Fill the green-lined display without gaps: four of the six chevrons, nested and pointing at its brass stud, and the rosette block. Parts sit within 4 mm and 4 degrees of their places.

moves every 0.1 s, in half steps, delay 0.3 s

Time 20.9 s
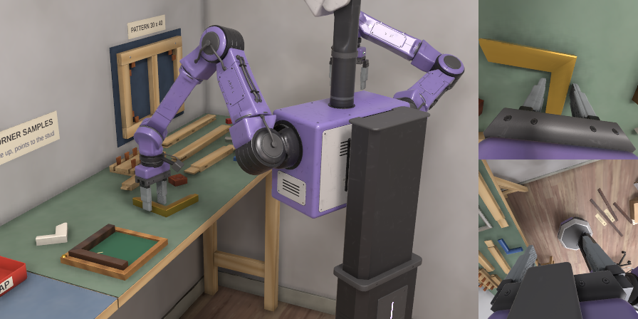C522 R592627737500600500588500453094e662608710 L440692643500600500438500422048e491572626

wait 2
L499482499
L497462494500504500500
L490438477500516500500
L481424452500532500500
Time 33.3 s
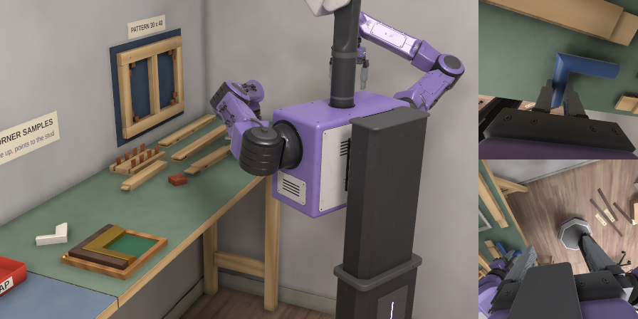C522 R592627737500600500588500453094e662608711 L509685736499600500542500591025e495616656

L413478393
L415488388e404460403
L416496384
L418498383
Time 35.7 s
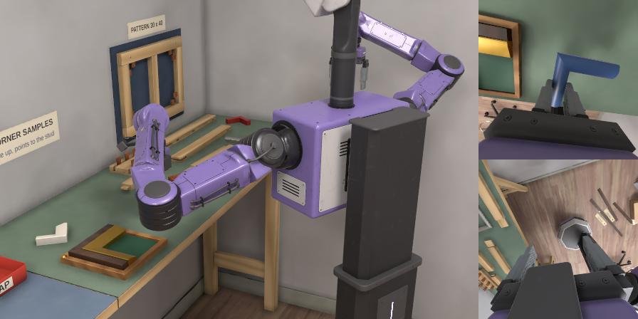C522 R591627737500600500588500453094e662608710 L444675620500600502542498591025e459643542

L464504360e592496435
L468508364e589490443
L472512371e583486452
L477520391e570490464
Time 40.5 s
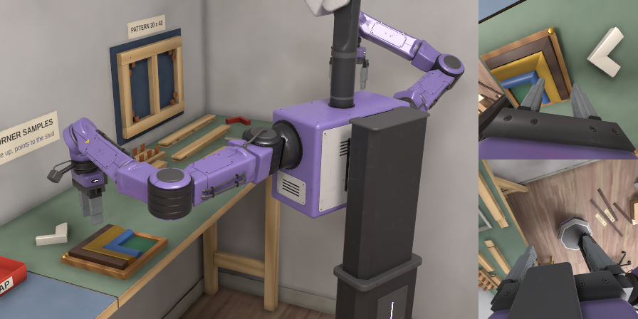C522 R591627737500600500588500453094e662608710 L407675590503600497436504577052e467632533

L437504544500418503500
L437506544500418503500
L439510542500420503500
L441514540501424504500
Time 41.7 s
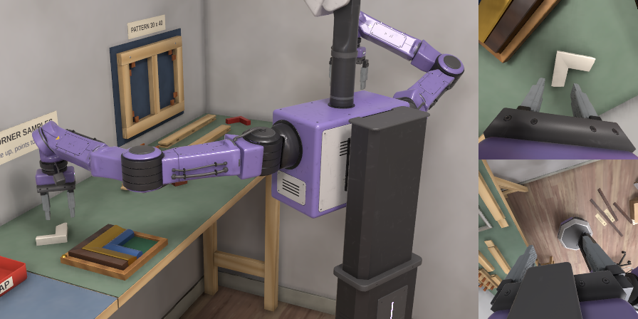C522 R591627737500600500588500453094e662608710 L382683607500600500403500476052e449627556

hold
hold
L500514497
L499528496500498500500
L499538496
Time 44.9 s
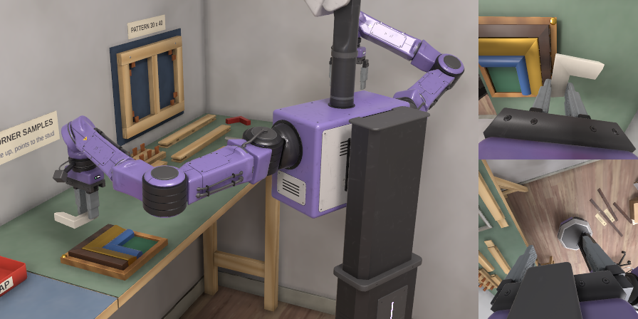C522 R592627737500600500588500453094e662608711 L406675594499600500422499562029e465632535

L577502460500584500500e568528459
L577504460499584499500e567536466
L575504461499584499500e571538468
L574508462499582499500
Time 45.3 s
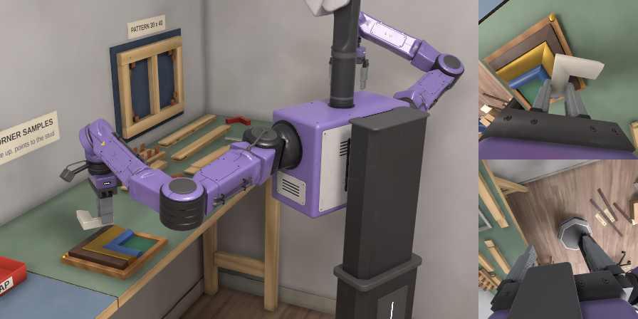C522 R591626737500600500588500453094e662608711 L419675588499600500461499592029e475636527

L571512465499578499500
L561518469501566499500
L548526475501554499500
L530532486500534497500
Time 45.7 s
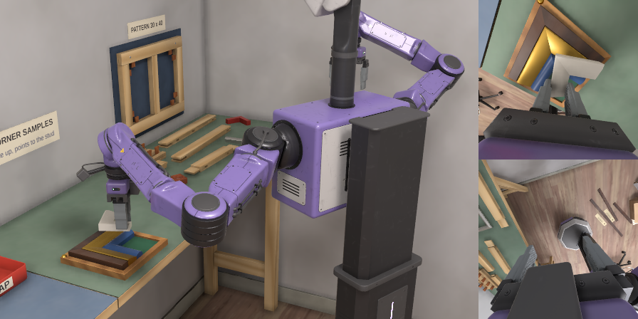C522 R591627737500600500588500453094e662608711 L431676581499600500507500600029e486642521

L516532494499518499500
L506522497
hold
L500504500
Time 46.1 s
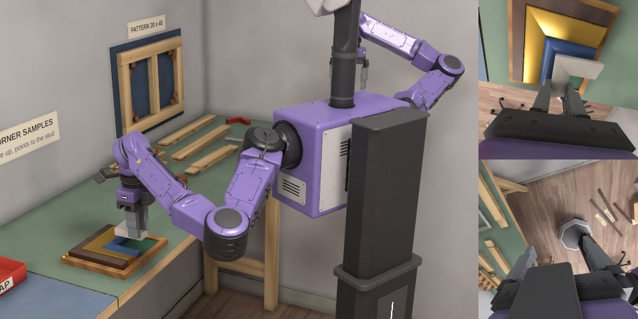C522 R592627736500600500588500453094e662608711 L440680577500600500540500592029e496649520

hold
hold
hold
L500506500
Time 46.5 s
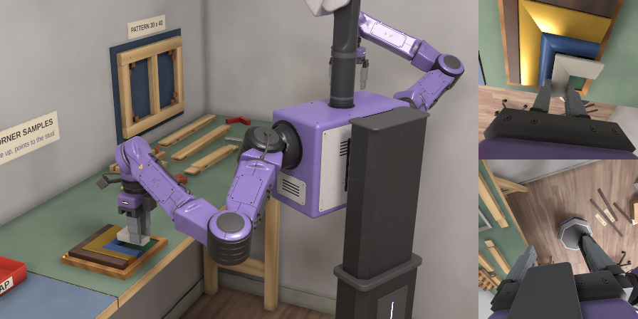C522 R592627737500600500588500453094e662608711 L441683577500600500542500591029e498651520

L501512499500498500500
L501518499
L500522500
L497518500497500503500e501498499
L496512498491500505500e496484496
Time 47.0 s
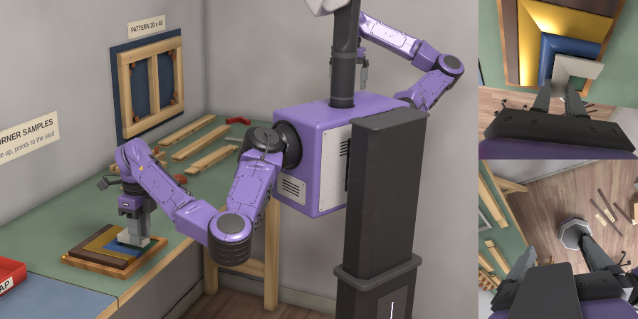C522 R592627737500600500588500453094e662608711 L441684577500600500542500591029e498651520

L497506500485500508500
L499504501483500508500
L500504500487500506500
L500502500
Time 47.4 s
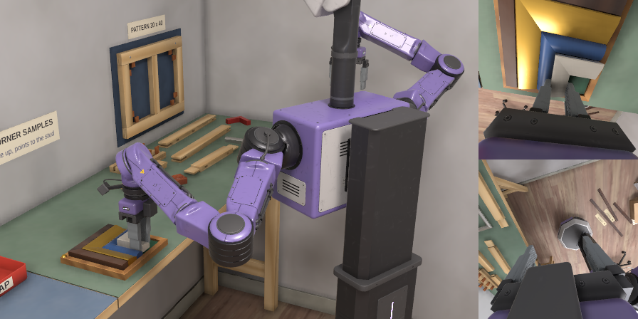C522 R591627737500600500588500453094e662608710 L440687576499600497542503591029e498652520

hold
hold
L500500500500500500510
L500500500500500500507
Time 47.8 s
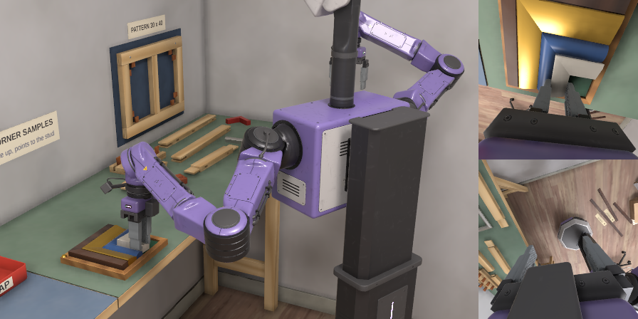C522 R591627737500600500588500453094e662608711 L440687576495599490541511590029e496649519

hold
hold
hold
hold
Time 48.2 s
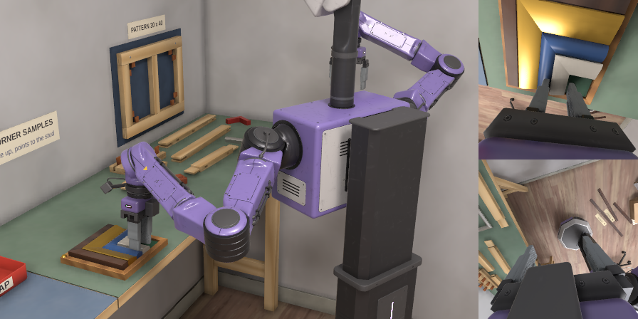C522 R592627737500600500588500453094e662608711 L440687576495599490541511590036e496649519

L501482501500500500532
L500464508500498500500
L500448535500492500500
L498444566501482499500
L498452599501474499500
L500466622503468497500
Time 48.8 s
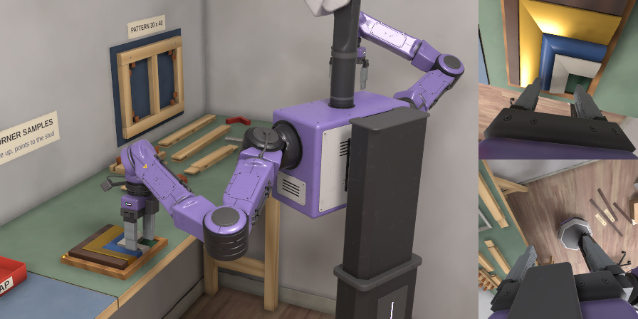C522 R591627737500600500588500453094e662608711 L440685577495599490541511590068e496647519

L502480633504466499500
L503490637504466499500
L506494638504464499500
L508498639504464499500
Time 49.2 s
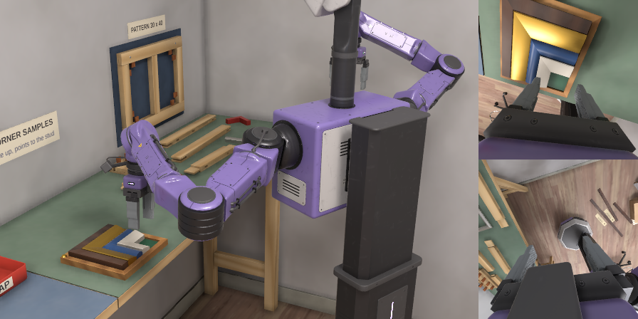C522 R592627736500600500588500453094e662608711 L440677591497599490529510595068e480637523

L509498641506464500500
L509500641506464500500
L512500638504464502500
L515500638504464502500
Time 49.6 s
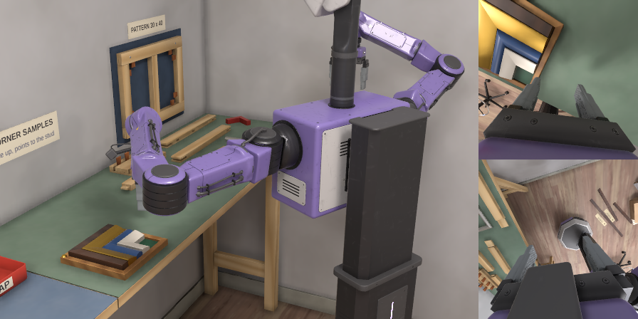C522 R592627736500600500588500453094e662608711 L440675614500600492509508599068e461630538

L518500638504464502500
L518500638507464502500
L520500638506464503500
L520500638506464503500
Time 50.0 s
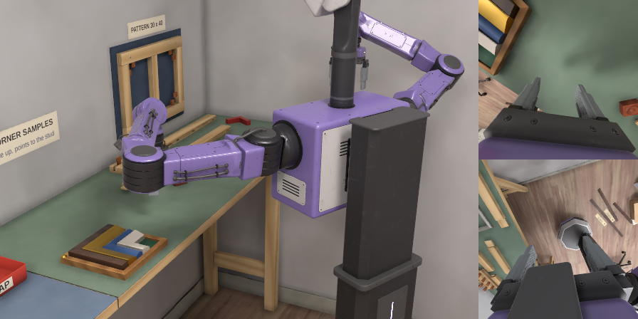C522 R591627737500600500588500453094e662608711 L442675637501600494489507599068e449626557

L523500638506464503500e491486624
L523504636506464503500e501492626
L526510630506466503500
L527516622506468503500
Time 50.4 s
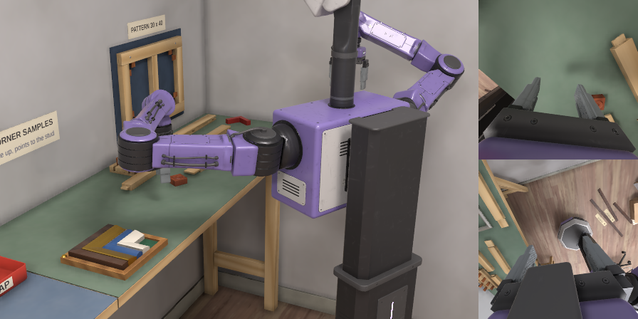C522 R591627737500600500588500453094e662608710 L445676660501600496468504595068e443623579

L522526599506474503500
L516534574504480502500
L508538541
L501534518
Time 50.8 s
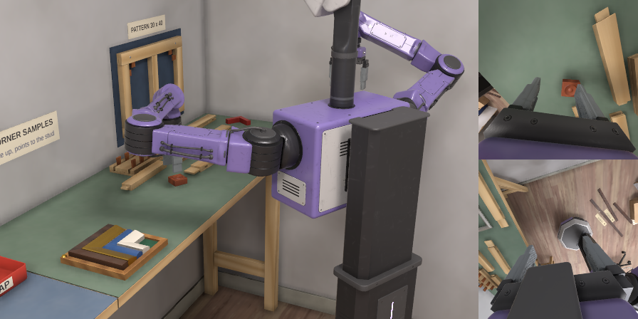C522 R591627737500600500588500453094e662608710 L450677682501600498450502587068e444621600

L498524504501498501500
hold
hold
hold
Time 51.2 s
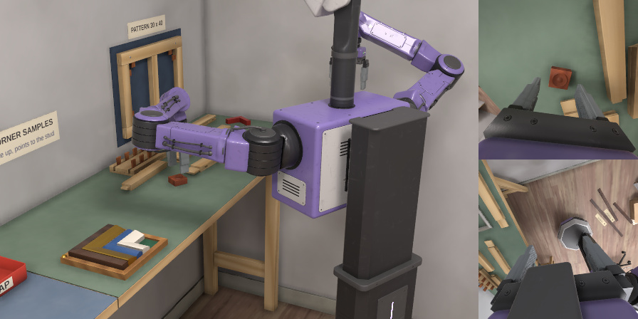C522 R592627737500600500588500453094e662608710 L452683692501600499443501582068e446623609

hold
L496512498e499512499
L493522498e499518501
L493530498
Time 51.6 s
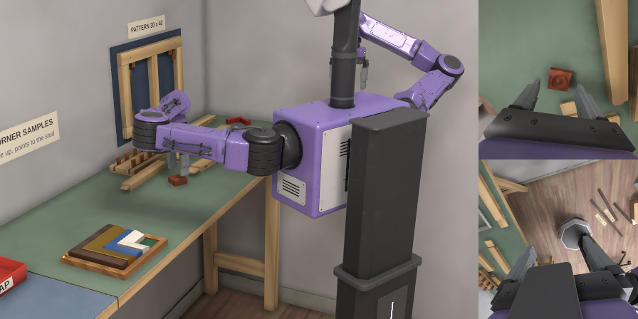C522 R592627737500600500588500453094e662608711 L452684692500600500442500582068e446623609

L497528500500500500492
L499522501
L500516500
hold
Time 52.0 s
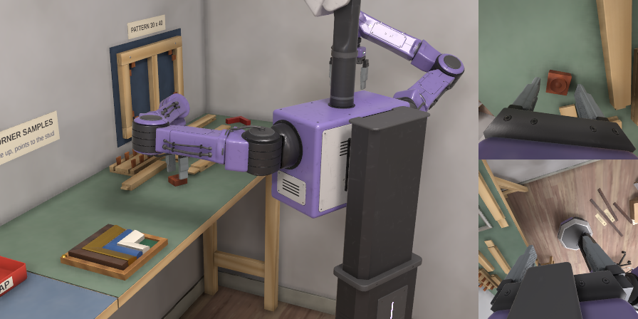C522 R591627737500600500588500453094e662608711 L451688692500600500442500582068e446625609

hold
hold
L500500500500500500474
hold
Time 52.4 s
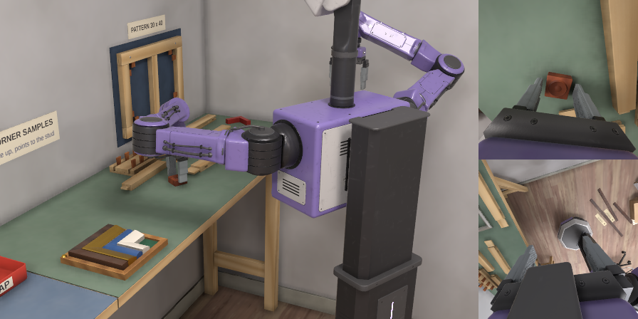C522 R592627737500600500588500453094e662608711 L451690692500600500442500582060e446627609

hold
hold
hold
hold
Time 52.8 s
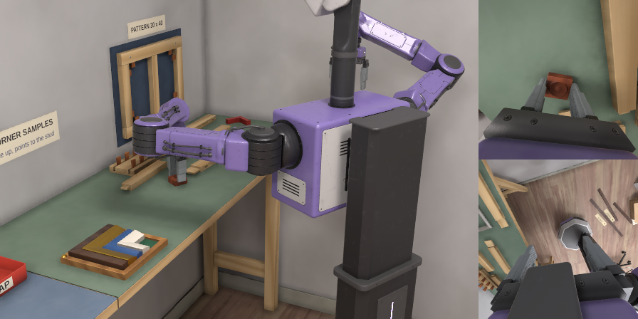C522 R592627737500600500588500453094e662608711 L451690692500600500442500582045e446627609

L500482500
L499462493
L497438470500496500500
L496428439500492500500e486470437
L492436405500486500500e482476403
L490452379500482500500e484486385
L489470366499480499500e490494371
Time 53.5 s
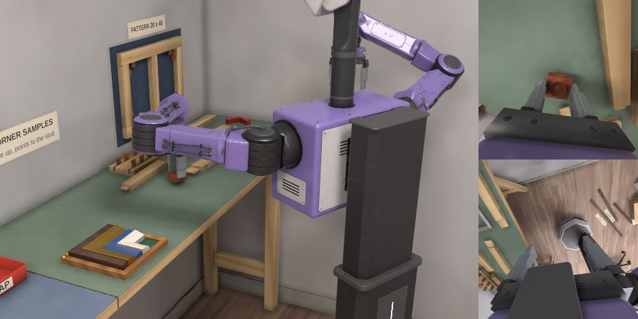C522 R591627737500600500588500453094e662608711 L451685691500600500442500581045e445624607

L490484361499480499500e499504363
L490492358499480499500e511510363
L490498358497480500500e521520359
L488500356497480500500
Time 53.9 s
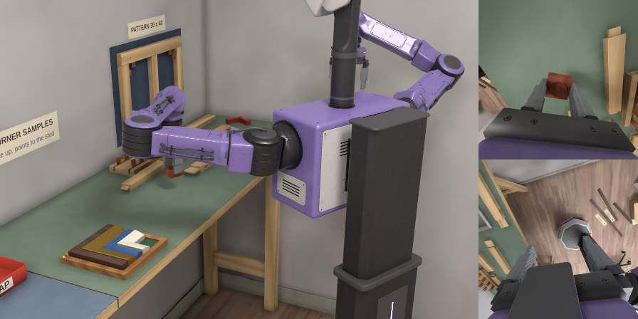C522 R591627737500600500588500453094e662608711 L450676673499600501435499576045e443621589

L490502358499480499500
L490502358499480499500
L490502358499480499500
L491500357497480500500
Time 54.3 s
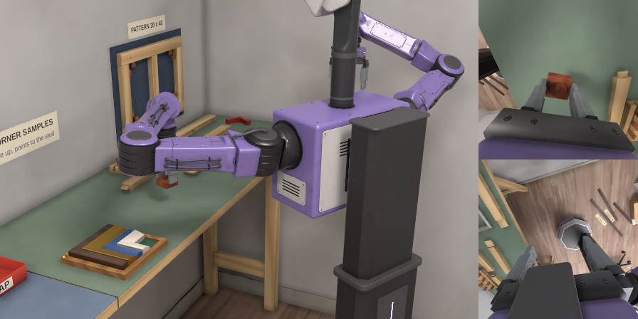C522 R592627737500600500588500453094e662608711 L448675650499600501426499568045e446624566

L490500358497480500500
L490502358497480500500e607540392
L490504358499480499500e615534406
L490504361499480499500
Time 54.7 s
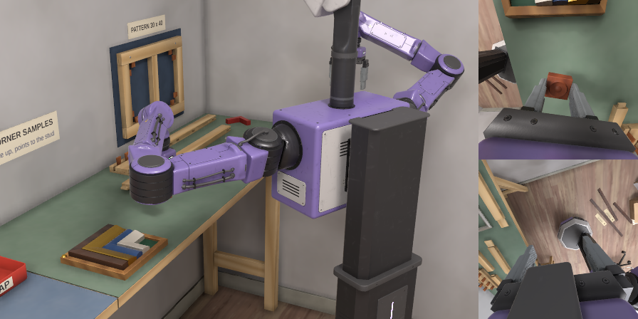C522 R591627737500600500588500453094e662608711 L446675626500600501419499559045e457630543

L489506366497482500500
L491512386497484500500
L494520411497488500500
L496528445
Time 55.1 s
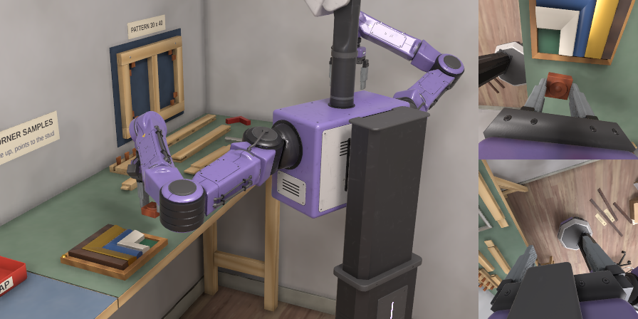C522 R591627737500600500588500453094e662608711 L444676603500600501413499549045e476637526

L497530473
L498522491
hold
hold
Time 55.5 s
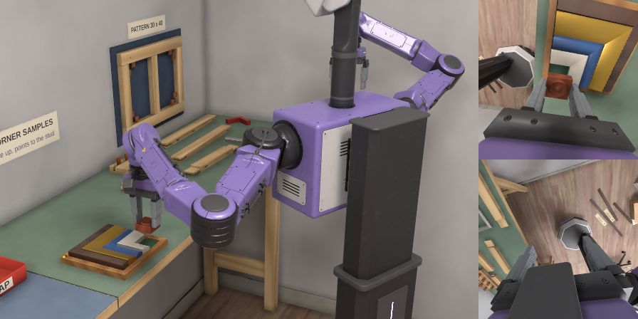C522 R592627736500600500588500453094e662608711 L443678587500600500409500543045e491641520

hold
L501508499
L501516499
L500522500
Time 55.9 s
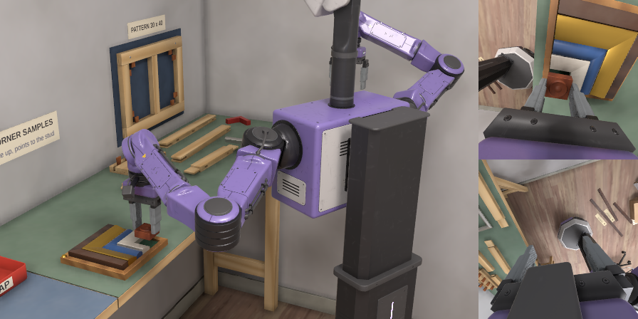C522 R591627737500600500588500453094e662608711 L443681586500600500409500542045e492643519

L500524500
L497520500
L496514498
L496510498
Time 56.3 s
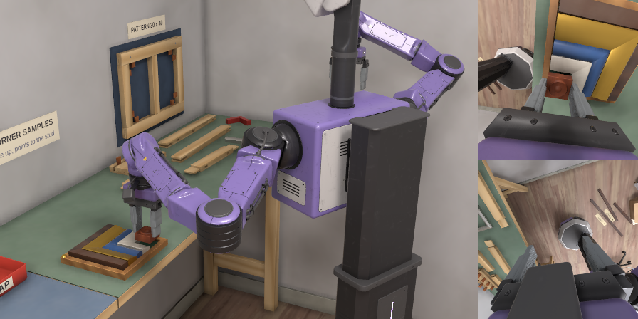C522 R591627737500600500588500453094e662608711 L443684586500600500409500542045e492644519

L499510499e503512503
L499508499
L500506500
hold
